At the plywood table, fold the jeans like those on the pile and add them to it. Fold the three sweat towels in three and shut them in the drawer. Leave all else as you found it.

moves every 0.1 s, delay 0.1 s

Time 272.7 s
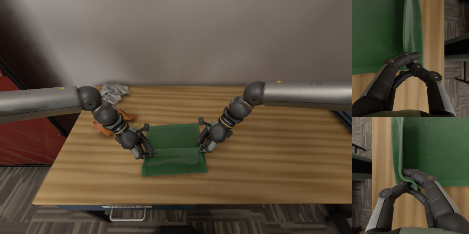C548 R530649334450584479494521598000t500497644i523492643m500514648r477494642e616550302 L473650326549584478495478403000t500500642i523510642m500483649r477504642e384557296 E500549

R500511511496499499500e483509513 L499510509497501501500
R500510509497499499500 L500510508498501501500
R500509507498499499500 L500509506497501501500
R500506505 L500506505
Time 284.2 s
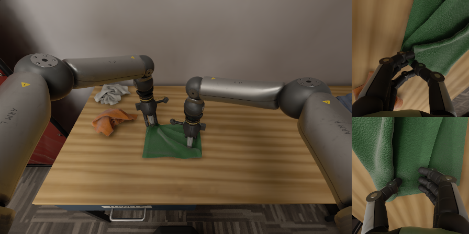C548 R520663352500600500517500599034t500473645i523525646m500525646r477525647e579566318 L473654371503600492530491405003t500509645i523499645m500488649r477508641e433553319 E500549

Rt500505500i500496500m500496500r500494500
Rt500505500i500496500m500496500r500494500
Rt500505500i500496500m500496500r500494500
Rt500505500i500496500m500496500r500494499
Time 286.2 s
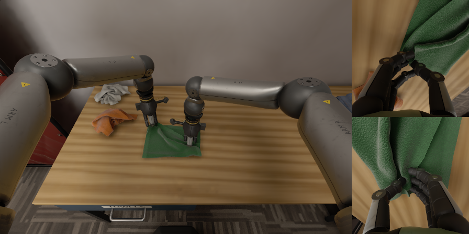C548 R520663352500600500517500599009t500482646i523504648m500509646r477502647e579566318 L473654371503600492530491405003t500509645i523499645m500488649r477508641e433552319 E500549

Rt500522489i500490494m500488495r500489494
Rt500523489i500490495m500487495r500489495
hold
Rm500489496
R501499498
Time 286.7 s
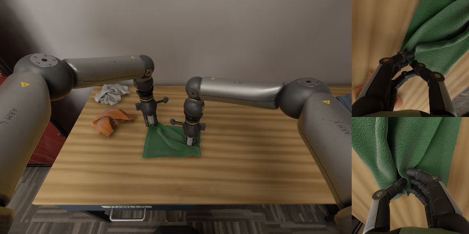C548 R519663351500600500517500599004t500485644i523501645m500506646r477498645e579566318 L473654371503600492530491405003t500509645i523499645m500488649r477508641e433552319 E500549

R501495498
R501491498500499500500
R500486498501499501500
R500484497502496503500
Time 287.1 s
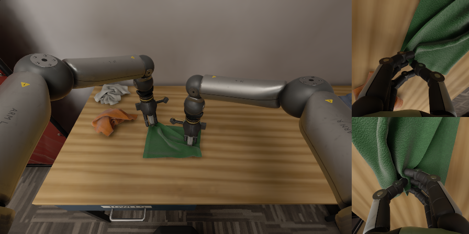C548 R520661351500600500516500599003t500486644i523497643m500507646r477498645e580565317 L473654371503600492530491405003t500509645i523499645m500488649r477508641e433552319 E500549

R501485496503492506500 L500499498
R502488495503491508500
R502489495502492507500
R501491496502493506500
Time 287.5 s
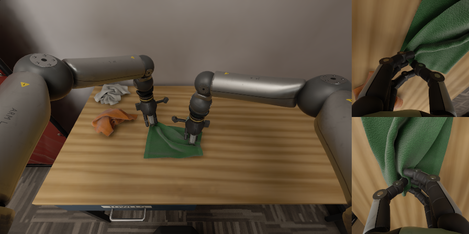C548 R520655350491599504506497600003t500486644i523496643m500507646r477497645e588563316 L473654371503600492530491405003t500509645i523499645m500488649r477508641e433552319 E500549

R499493497502495504500
R500496498501497502500
hold
hold
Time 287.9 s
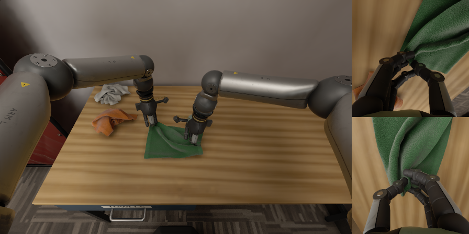C548 R520652349485599505499495600003t500487644i523494642m500507646r477497645e594562314 L473654371503600492530491405003t500509645i523499645m500488649r477508641e433552319 E500549

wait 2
R500500499500500501500
R500501499t500510494i500509502m500497498r500503499
R501502499t500491500i500521505m500515501r500522503
R501502499500500501500t500476501i500535505m500523501r500535502
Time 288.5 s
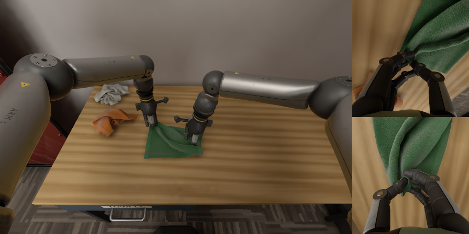C548 R520653349484599505499495600003t500487644i523496642m500508646r477498645e594562313 L473654371503600492530491405003t500509645i523499645m500488649r477508641e433552319 E500549

R501501499t500473501i500536503m500528500r500531501
R501501499500500501500r500522500
R500502499t500489500m500511500r500513500
R500502499500500501500t500496500m500503500r500507500
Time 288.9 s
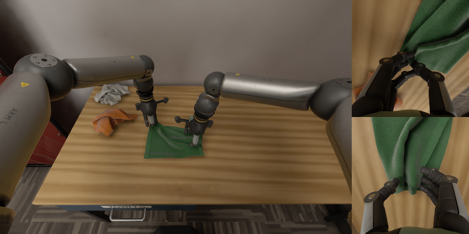C548 R520654349483598505499495600052t500464645i523533647m500534647r477531647e595563313 L473654371503600492530491405003t500509645i523499645m500488649r477508641e433552319 E500549

R501501500
R501501500
R501501499500500501500
R501502499
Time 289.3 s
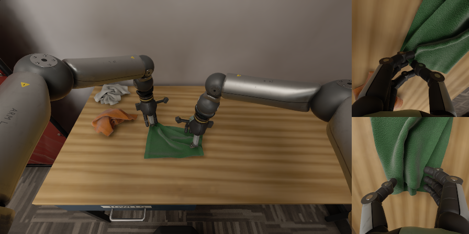C548 R521655350482598505500495600059t500461645i523538647m500538647r477538647e596564313 L472654371503600492530491405003t500509645i523499645m500488649r477508641e433552319 E500549

R501501499
R501501499500500501500
R501501499
R500502499
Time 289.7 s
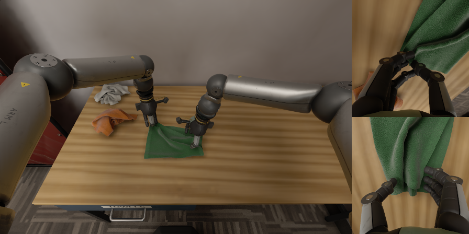C548 R521656350481598504500495600059t500461645i523538647m500538647r477538647e597565312 L473654371503600492530491405003t500509645i523499645m500488649r477508641e433552319 E500549

R500502500500500501500
hold
R501500499
hold
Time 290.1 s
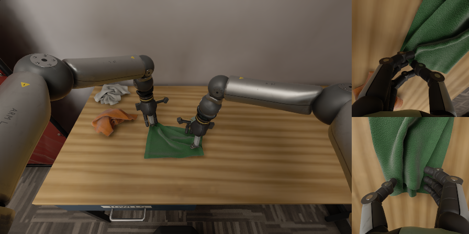C548 R521657350480598504500495600059t500461645i523538647m500538647r477538647e598566312 L473654371503600492530491405003t500509645i523499645m500488649r477508641e433552319 E500549

hold
hold
R504494497501500503500 L500498498
R509489496502500506500 L500496497
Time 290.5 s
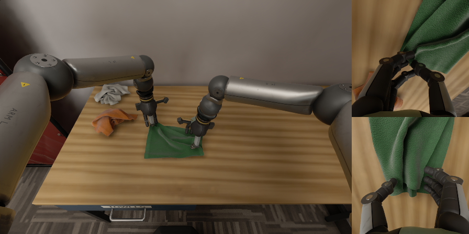C548 R522657350479598504499495600059t500461645i523538647m500538647r477538647e598566312 L473654371503600492530491405003t500509645i523499645m500488649r477508641e433552319 E500549

R514483494502501508500 L500493496
R517478492503501511500e537495478 L499489495
R517477492503500512500e539493474 L499484493501501499500
R515479491503500511500e533497474 L499478491503502497500e482485495
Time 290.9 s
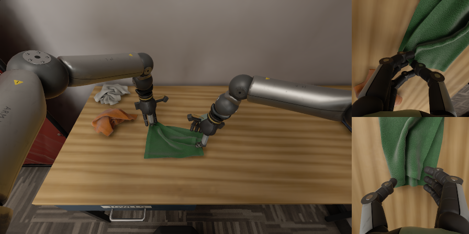C548 R528648348466594509502491600059t500461645i523538647m500538647r477538647e611564304 L472650370503600492529492405003t500509645i523499645m500488649r477508641e431551319 E500549

R510482492503500511500 L498476490505504495500
R507485493502500511500 L496474490507506492500
R507488493502500510500 L497472489508507491500
R506488494502500510500 L497471489508507491500
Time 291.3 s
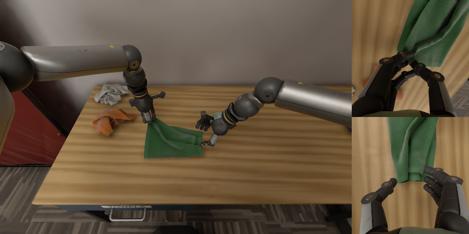C548 R532641345451587512503488599059t500461645i523538647m500538647r477538647e625564293 L472639366512599501522498402003t500509645i523499645m500488649r477508641e417544315 E500549

R506489493502499510500 L498470489508506491500
R506489493502500509500 L498471488507506492500e469490482
R505489494502500509500 L498470489507506492500e472490482
R504490494502500509500 L498471489507506492500e472494481
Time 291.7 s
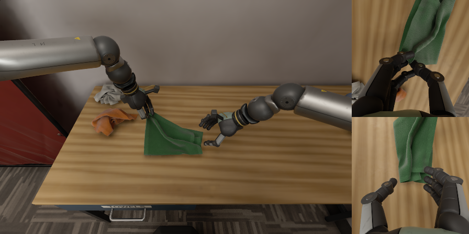C548 R535636343440578515505485599059t500461645i523538647m500538647r477538647e633564283 L472627362524596511513508401003t500508645i523499645m500488649r477508641e401539307 E500549

R502490494503500509500 L497472488507506492500e473496480
R501490493502500509500 L497472488507506492500
R501490494501500509500 L498471488506505493500
R500491495501499508500 L498471488505503493500t500480489
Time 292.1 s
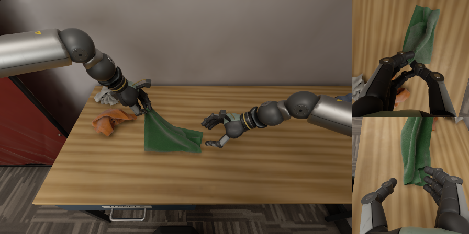C548 R536632340430569517507482598059t500461645i523538647m500538647r477538647e638565275 L471614357537591519506518402003t500508645i523499645m500487649r477508641e389537298 E500549

R499492495500499507500 L498471488504501493500
R499492495499499507500 L498472488502500493500
R498492495499499507500 L498472487502500493500
R497493496500499507500 L499471487503500493500e487497482
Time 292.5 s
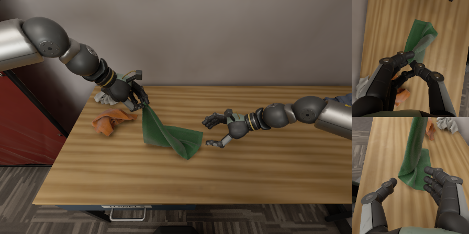C548 R536629339422561516508484598059t500461645i523538647m500538647r477538647e640566270 L471602353546586523507523403003t500507645i523499645m500487649r477508641e380537289 E500549

R496493496500499507500 L499471487503500493500e488497482
R496493496499499507500 L498472488503501493500e489499483
R495493496499499506500 L498472488502501493500
R495493496499499506500 L498472487502500493500
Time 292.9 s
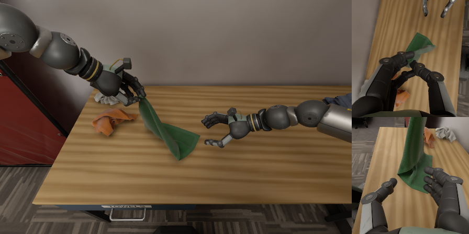C548 R534625337416553514508485599059t500461645i523538647m500538647r477538647e641566268 L470589348555579527509527404002t500507644i523499645m500487649r477508641e374536281 E500549

R495493496499499507500 L498472487503500493500
R496494496500499507500 L499472487503500494500
R496494496500499506500 L499476488502501494500
R497495496499499505500 L499479490502501495500
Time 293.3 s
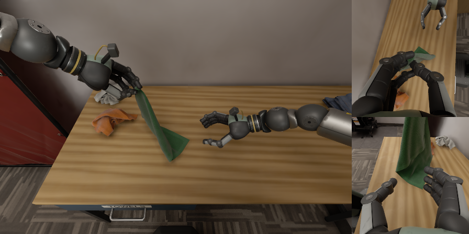C548 R532622336411544513507487599059t500461645i523538647m500538647r477538647e642568267 L470577342562572530512530405002t500507644i523499645m500487649r477508641e369537273 E500549

R497497497499500504500 L499484493502500496500
R498497498500500503500 L500488495501500497500
L500494497
hold
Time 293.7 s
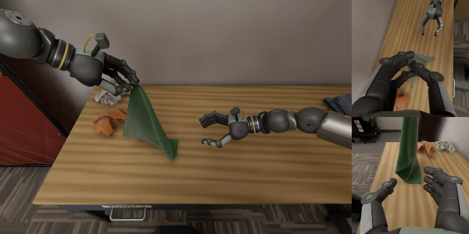C548 R531621335409540512507488599059t500461645i523538647m500538647r477538647e642568267 L470571340566568531513531406002t500507644i523499645m500487649r477508641e367538269 E500549

hold
hold
hold
hold
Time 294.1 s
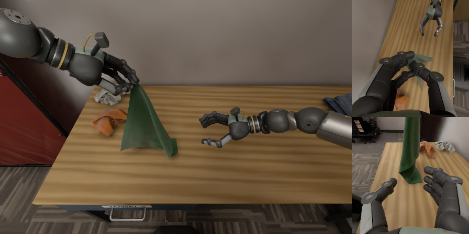C548 R531621335409540512507488599059t500461645i523538647m500538647r477538647e642568266 L470571340566568531513531406002t500507644i523499645m500487649r477508641e367538269 E500549

L500499498
hold
hold
hold
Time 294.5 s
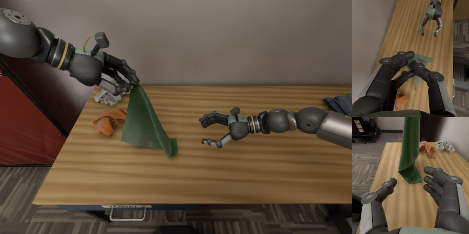C548 R531621335409540512507488599059t500461645i523538647m500538647r477538647e642568266 L470571340566568531513531406002t500507644i523499645m500487649r477508641e367538269 E500549

hold
hold
hold
hold
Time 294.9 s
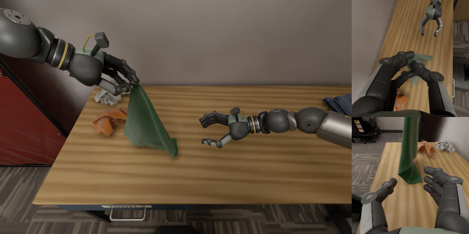C548 R531621335409540512507488599059t500461645i523538647m500538647r477538647e642568266 L470571340566568531513531406002t500507644i523499645m500487649r477508641e367538268 E500549

hold
hold
hold
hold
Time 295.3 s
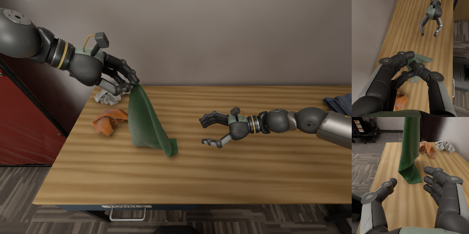C548 R531621335409540512507488599059t500461645i523538647m500538647r477538647e642568266 L470571340566568531513531406002t500507644i523499645m500487649r477508641e367538268 E500549

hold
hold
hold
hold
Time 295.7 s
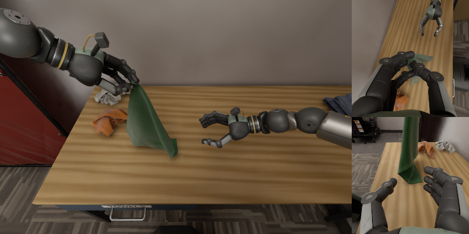C548 R531621335409540512507488599059t500461645i523538647m500538647r477538647e642568266 L470571340566568531513531406002t500507644i523499645m500487649r477508641e367538268 E500549

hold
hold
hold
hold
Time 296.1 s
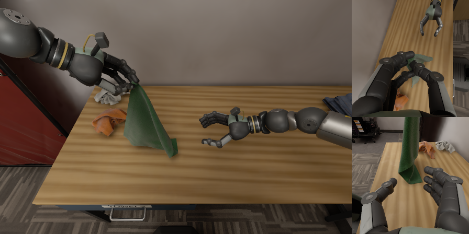C548 R531621335409540512507488599059t500461645i523538647m500538647r477538647e642568266 L470571340566568531513531406002t500507644i523499645m500487649r477508641e367538268 E500549

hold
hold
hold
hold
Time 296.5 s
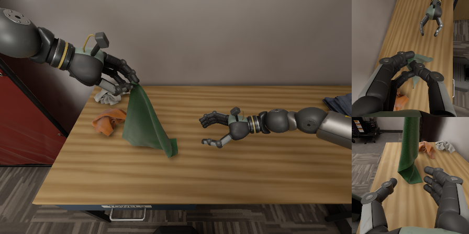C548 R531621335409540512507488599059t500461645i523538647m500538647r477538647e642568266 L470571340566568531513531406002t500507644i523499645m500487649r477508641e367538268 E500549

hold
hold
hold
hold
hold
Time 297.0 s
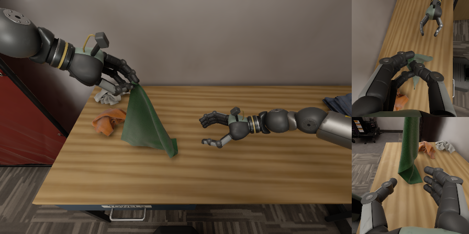C548 R531621335409540512507488599059t500461645i523538647m500538647r477538647e642568266 L470571340566568531513531406002t500507644i523499645m500487649r477508641e367538268 E500549

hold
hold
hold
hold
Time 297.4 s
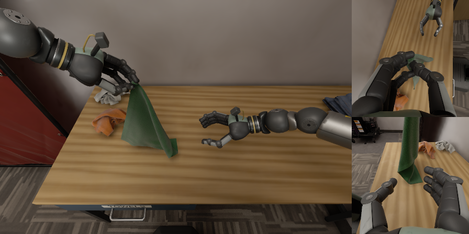C548 R531621335409540512507488599059t500461645i523538647m500538647r477538647e642568266 L470571340566568531513531406002t500507644i523499645m500487649r477508641e367538268 E500549

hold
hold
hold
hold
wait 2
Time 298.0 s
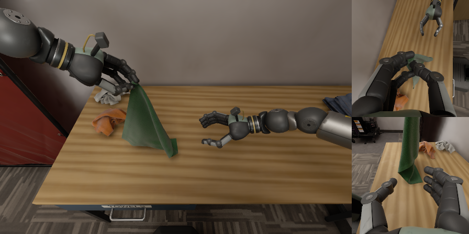C548 R531621335409540512507488599059t500461645i523538647m500538647r477538647e642568266 L470571340566568531513531406002t500507644i523499645m500487649r477508641e367538268 E500549

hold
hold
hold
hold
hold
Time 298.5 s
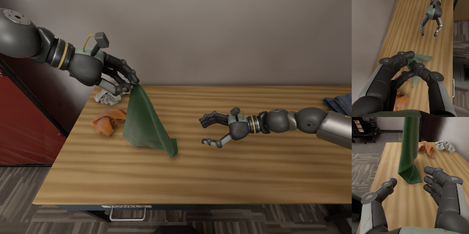C548 R531621335409540512507488599059t500461645i523538647m500538647r477538647e642568266 L470571340566568531513531406002t500507644i523499645m500487649r477508641e367538268 E500549

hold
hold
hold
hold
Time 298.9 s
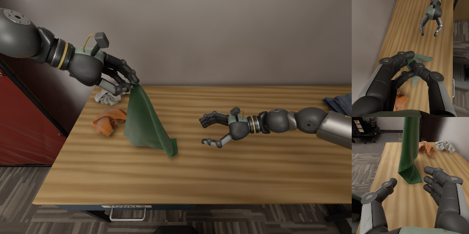C548 R531621335409540512507488599059t500461645i523538647m500538647r477538647e642568266 L470571340566568531513531406002t500507644i523499645m500487649r477508641e367538268 E500549

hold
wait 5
R500497499500500501500 L499495498503502501500
R501495498500499502500 L499490498505505503500
R502493497499499502500 L499485497507508505500
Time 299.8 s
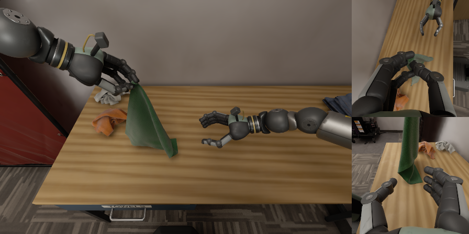C548 R531621335409539512507488599059t500461645i523538647m500538647r477538647e642568266 L470570340566568531512532406002t500507644i523499645m500487649r477508641e366537268 E500549

R503491496499499503500 L499482497508510506500
R504490496499499504500 L498480497509511506500e504487501
R503490496498498504500 L498480497509511506500
R502490497498498504500 L498481497509510507500
